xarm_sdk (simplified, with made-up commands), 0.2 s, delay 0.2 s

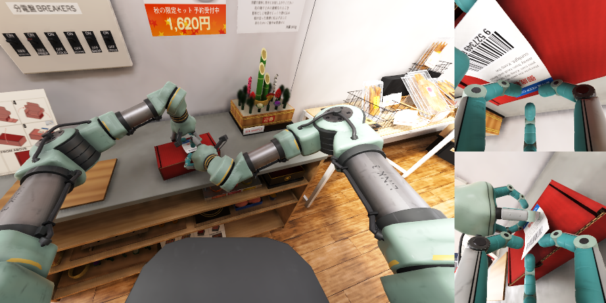R 565 127 92, 78 53 -34, -28 -20 -94, 28, tips 0 -20 133, 21 10 133, -19 10 133. L 657 161 77, 37 -2 -93, -41 89 -18, 30, tips 0 23 132, 20 -12 133, -20 -12 133. Base. Head 0 42. Camera 109 1 497, 74 0 -67, 0 -100 0
right.set_servo_cartesian([565.0, 127.4, 92.4, -109.9, -0.5, -55.4])
right.set_gripper_position(167)
right.move_thumb(0.0, -20.4, 132.7)
right.move_index(21.4, 10.1, 132.7)
right.move_middle(-19.3, 10.3, 132.9)
left.set_servo_cartesian([657.5, 161.5, 76.6, -168.8, 19.0, -151.6])
left.set_gripper_position(181)
left.move_thumb(0.0, 23.0, 132.3)
left.move_index(20.4, -11.8, 132.6)
left.move_middle(-19.6, -11.7, 132.8)
base.move(0.0, 0.0, 0.0)
head.move(-0.1, 41.9)

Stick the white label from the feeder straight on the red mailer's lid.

right.set_servo_cartesian([512.6, 103.4, 95.2, -110.1, -0.1, -55.4])
right.set_gripper_position(155)
right.move_thumb(0.0, -20.3, 132.7)
right.move_index(17.6, 12.6, 132.9)
right.move_middle(-17.7, 9.8, 132.5)
left.set_servo_cartesian([657.7, 162.0, 72.0, -168.8, 19.0, -151.6])
left.set_gripper_position(191)
left.move_thumb(0.0, 24.8, 134.0)
left.move_index(21.3, -11.4, 133.5)
left.move_middle(-19.8, -11.8, 132.9)
base.move(0.1, 0.0, 0.0)
